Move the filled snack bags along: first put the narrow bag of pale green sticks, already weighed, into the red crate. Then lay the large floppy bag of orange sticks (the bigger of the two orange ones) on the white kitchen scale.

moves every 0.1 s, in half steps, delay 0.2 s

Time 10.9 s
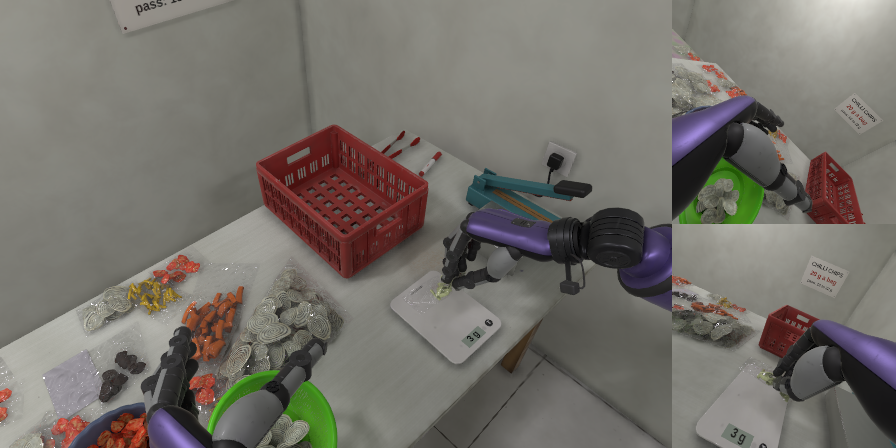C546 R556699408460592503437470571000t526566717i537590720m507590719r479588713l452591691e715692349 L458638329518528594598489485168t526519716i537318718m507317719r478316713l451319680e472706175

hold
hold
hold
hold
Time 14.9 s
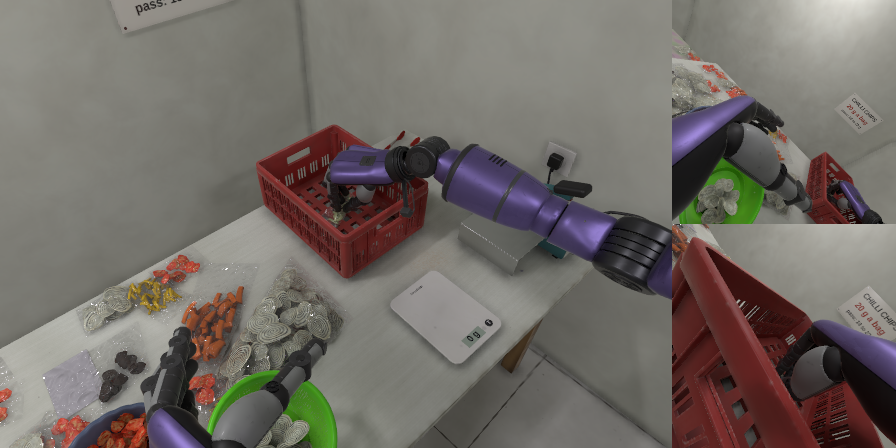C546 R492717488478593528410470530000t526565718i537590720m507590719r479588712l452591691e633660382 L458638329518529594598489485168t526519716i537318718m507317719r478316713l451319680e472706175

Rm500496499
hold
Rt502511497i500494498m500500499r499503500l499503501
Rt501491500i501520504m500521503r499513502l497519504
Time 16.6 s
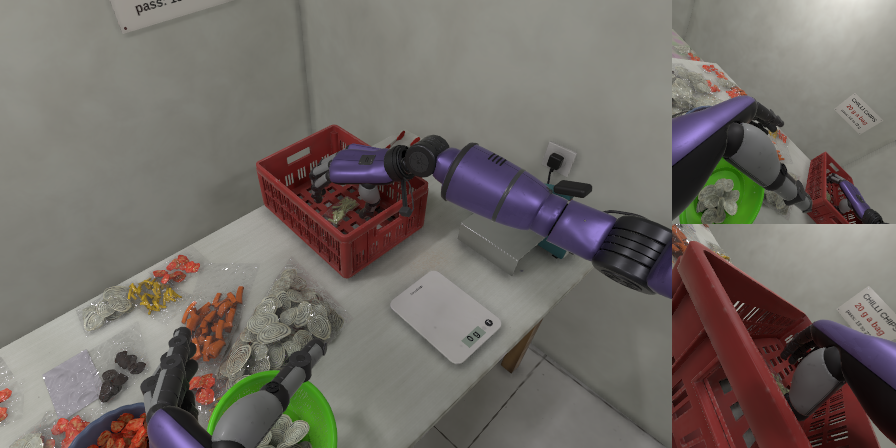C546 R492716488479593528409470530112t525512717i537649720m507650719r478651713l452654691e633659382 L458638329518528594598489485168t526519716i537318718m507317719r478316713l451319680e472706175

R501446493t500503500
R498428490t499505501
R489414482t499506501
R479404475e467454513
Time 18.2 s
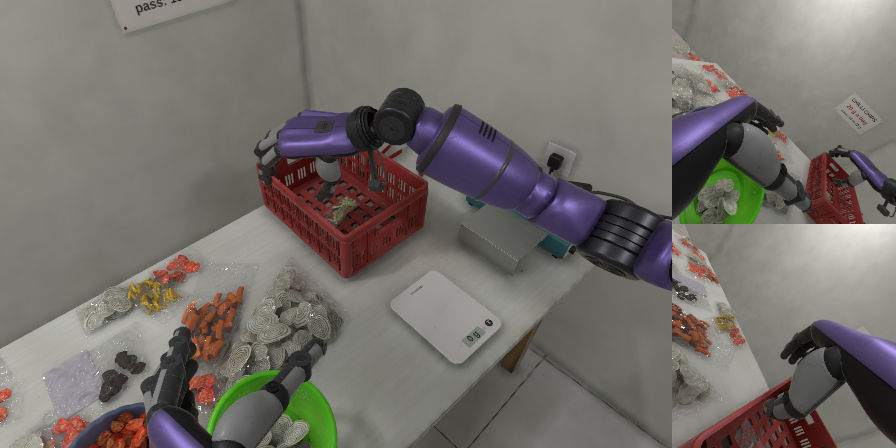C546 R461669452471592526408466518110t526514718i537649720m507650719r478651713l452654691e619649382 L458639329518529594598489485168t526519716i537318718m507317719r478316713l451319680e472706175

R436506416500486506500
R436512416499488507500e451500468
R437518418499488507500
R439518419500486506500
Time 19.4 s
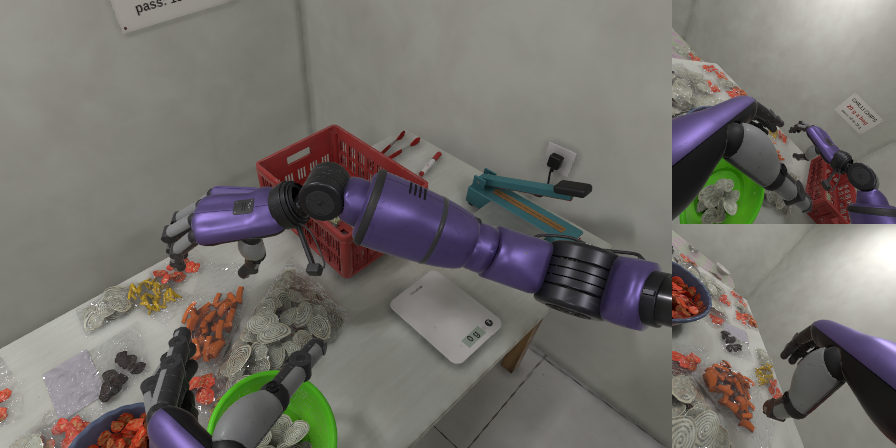C546 R419685402459590516409460492110t526514718i537649720m507651719r478651713l452654691e594652362 L458639329518529594598489485168t526519716i537318718m507317719r478316713l451319680e472706175

R498514490e486490492
hold
hold
hold
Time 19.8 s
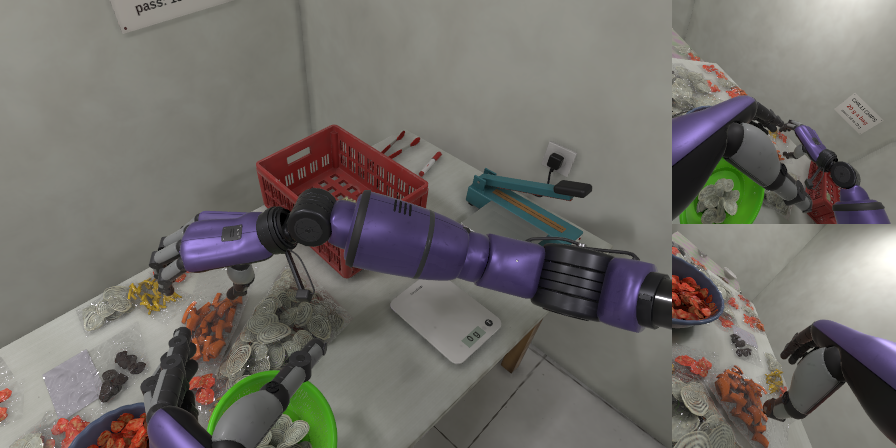C546 R415691397457589515410458490110t526514718i537650720m507651719r478651713l452654691e594652363 L458639329518529594598489485168t526519716i537318718m507317719r478316713l451319680e472706175

R501524493t500503500i500496500m500495500r500495500l500494500
R498550490e477490487
R496576483t500503500i500496500m500495500r500495500l500495500e475488488
R497580486500500500500t500503500i500496500m500495500r500495500l500495500e474484487
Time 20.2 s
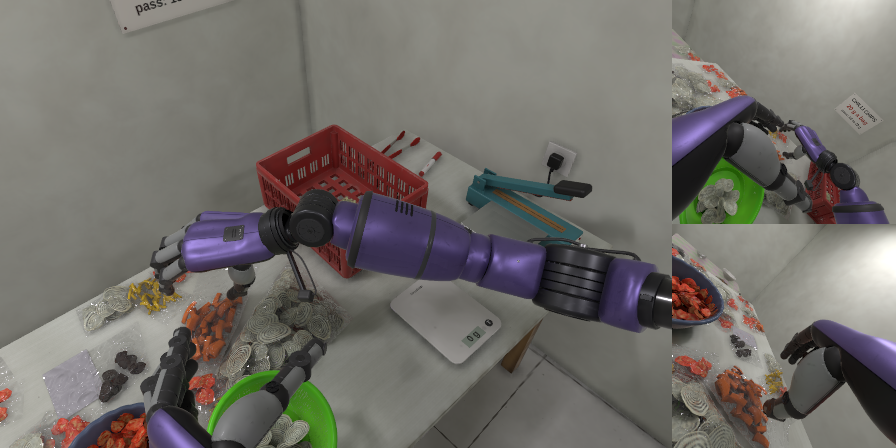C546 R415697395457589514410458490104t526516718i537646720m507647719r478647713l452649691e594652362 L458638329518529594598489485168t526519716i537318718m507317719r478316713l451319680e472706175

R499570486t500503500i500496500m500495500r500495500l500495500e471486481
R501554490t500503500i500495500m500495500r500495500l500495500e472488480
R505540491499500501500t500504500i500495500m500495500r500495500l500495500e472488480
R507528495t500504500i500495500m500495500r500495500l500495500e474488481
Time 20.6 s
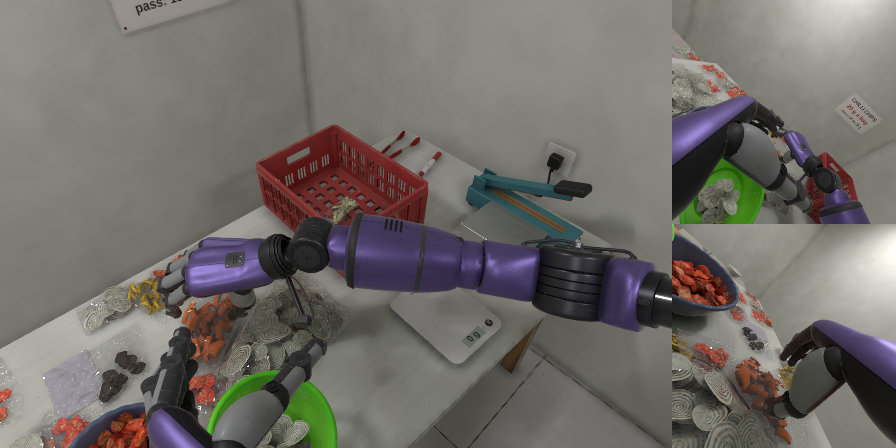C546 R413711393457589514410458489097t526519718i537642720m507641719r478642713l452643691e593651362 L458639329518529594598489485168t526519716i537318718m507317719r478316713l451319680e472706175

R507512498t500504500i500495500m500495500r500495500l500495500e475488483
Rt500504500i500494500m500495500r500495500l500495500e475490483
R508498494t500504500i500494500m500495500r500494500l500495500
R508498494t501505500i500494500m500495500r500494500l500495500e477492481
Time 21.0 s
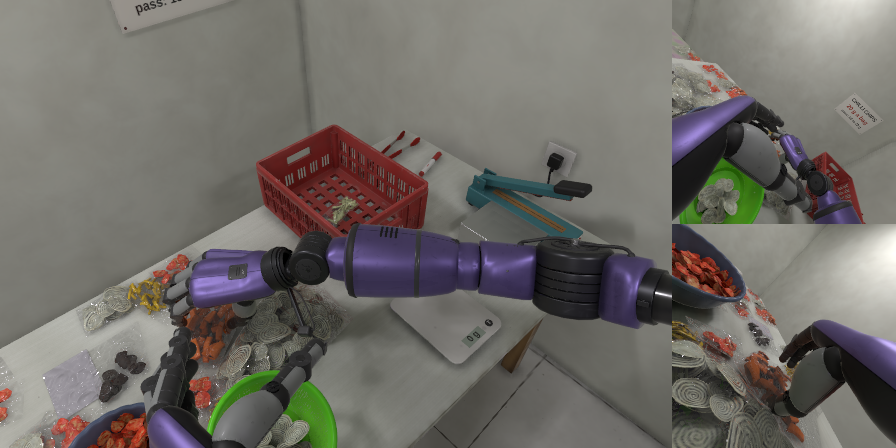C546 R413717393457589513410458490085t526524718i537636720m507635719r478636713l452637691e592648363 L458639329518529594598489485168t526519716i537318718m507317719r478316713l451319680e472707175

R507500495t501505500i500493500m500495500r500494500l500495500e477492481
Rt501505500i500493500m500495500r500494500l500495500e475492480
R508498494t501505500i500493500m500495500r500494500l500495500
R508496494t500505500i500493500m500495500r500494500l500495500e479500478
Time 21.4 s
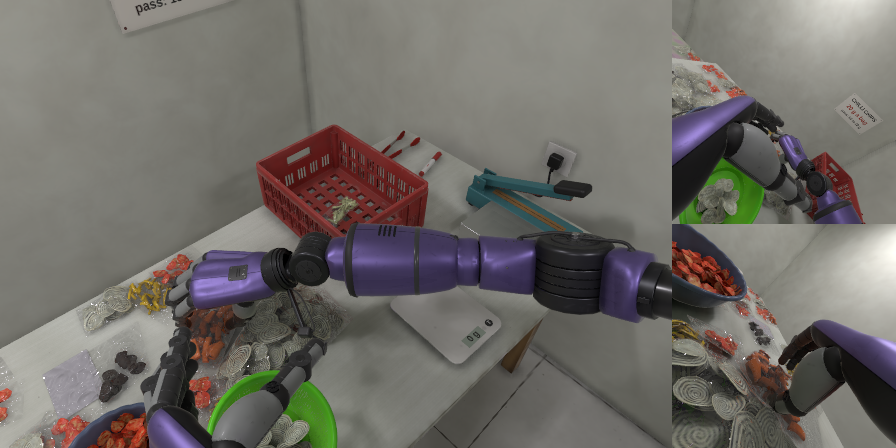C546 R412718393457589514410458490071t526530718i537627720m507628719r478628713l452630691e592646365 L458639329518529594598489485168t526519716i537318718m507317719r478316713l451319680e472706175

Rt500505500i500493500m500495500r500494500l500495500e478498480
R508496494t500505500i500493500m500495500r500494500l500495500
R508496494t501505500i500493499m500495500r500494500l500495500e478502480
Rt501506500i500492499m500495500r500494500l500495500e476500478
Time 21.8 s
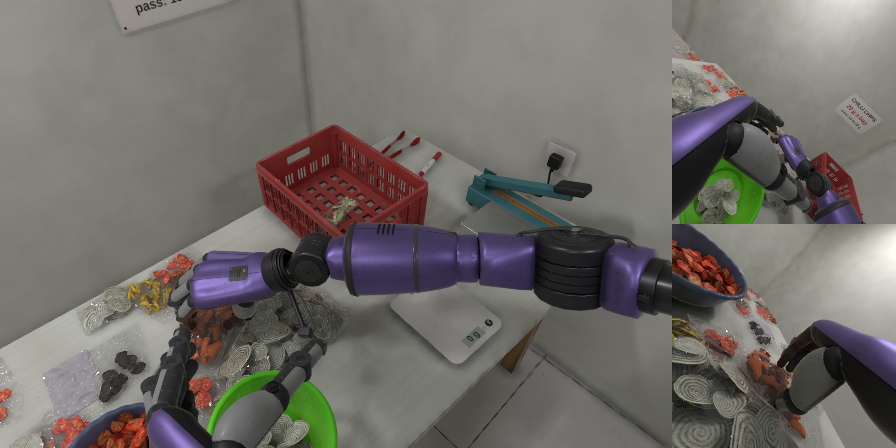C546 R413718393457589513410458490057t525536718i537617720m507621719r478619713l452622691e592644365 L458638329518528594598489485168t526519716i537318718m507317719r478316713l451319680e472706175

R505496494t501506500i500493499m499495500r500494500l500495500
R507496493t501506500i500494500m499495500r500494500l500495500e478506477
Rt500507500i500494500m500495500r500494500l500495500e479508478
R508496494501500501500t501507500i500494500m500495500r500494500l500495500
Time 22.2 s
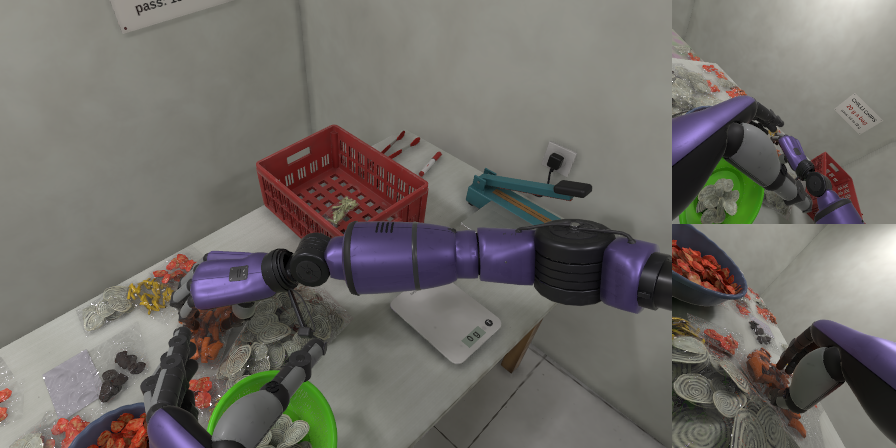C546 R412719393457589513410458490047t526540718i537611720m507615719r478612713l452617691e591641366 L458638329518528594598489485168t526519716i537318718m507317719r478316713l451319680e472706175

R508496494t501508500i500492499m500495500r500494500l500495500
R508498491t501503500i500492499m500494500r500494500l500495500
R507498493i500496499m500494499r500494500l500495500
R507500493i500498499m500494499r500494499l500495500
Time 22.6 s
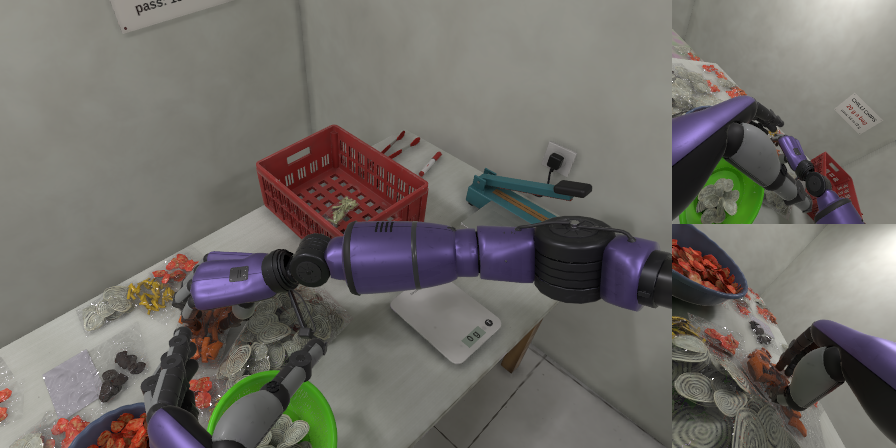C546 R413719393457589513410458489036t526545718i537606720m507608720r478603713l452609691e591641366 L458638329518529594598489485168t526519716i537318718m507317719r478316713l451319680e472706175

Rt501502499m500494499r500494499l500495500
R510500493r500495500l500495500
R510500493m500494500r500496500l500495500
R510502493m500494500r500495500l500495500e478510474
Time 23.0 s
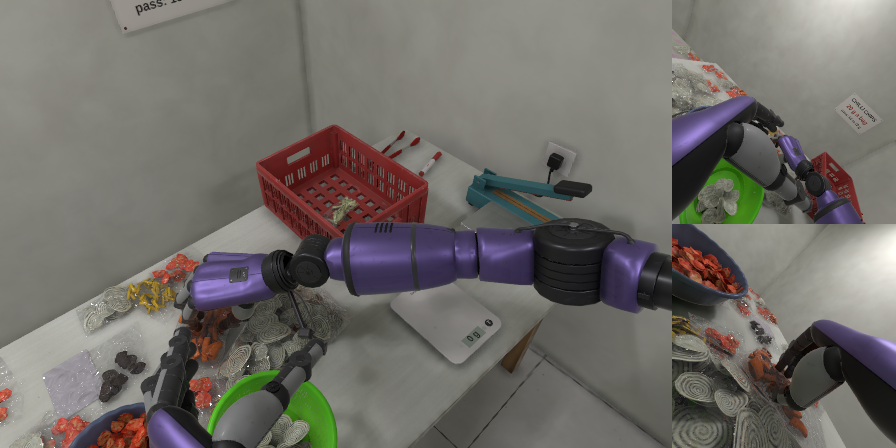C546 R412719393457589513410458489035t525544718i537606720m507604720r478596712l452603691e591642366 L458638329518529594598489485168t526519716i537318718m507317719r478316713l451319680e472706175

Rm500493499r500495500l500495500
Rt501504500m501497499r500499500l500497500
Rt501511499i500495499m501496498r500506500l500502500
Rt502519496i499490497m501494497r500506500
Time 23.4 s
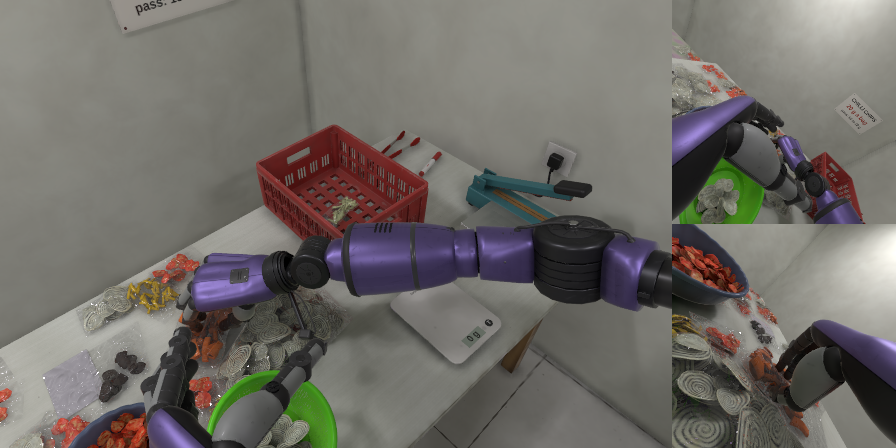C546 R412720393456589513410458489032t525544718i537606720m506600720r478590713l452597691e591640366 L458638329518528594598489485168t526519716i537318718m507317719r478316713l451319680e472706175

Rt503524494i499487496m500491496r500503500l500501500
R508494494t503520495r500499500
R508482494i500491498
R508466494m500494498r500498500l500498500
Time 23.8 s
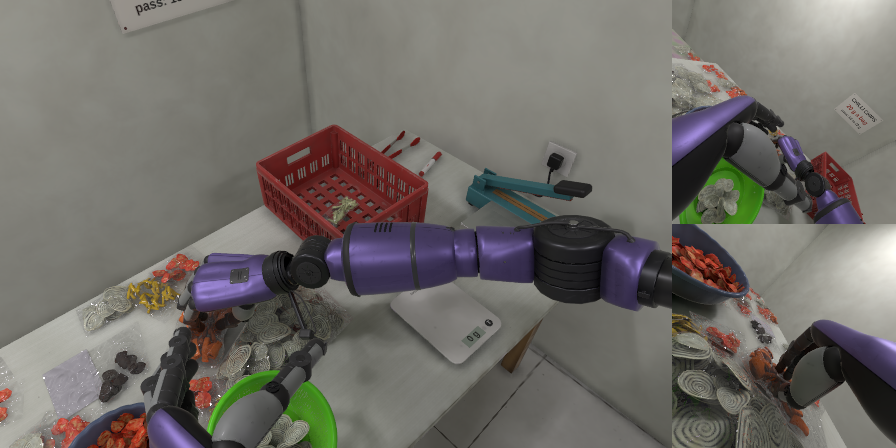C546 R413720393457589513410458489012t526559715i536599718m507596719r478595713l452599691e591640366 L458638329518529594598489485168t526519716i537318718m507317719r478316713l451319680e472706175

R510446493t501511497i500493498r500498500
R510428493t501510498i500494498m501494498r500498500l500497500
R511408494i500495499m501493498r500498500e496460513
R515398495t500507498r500498500l500498500
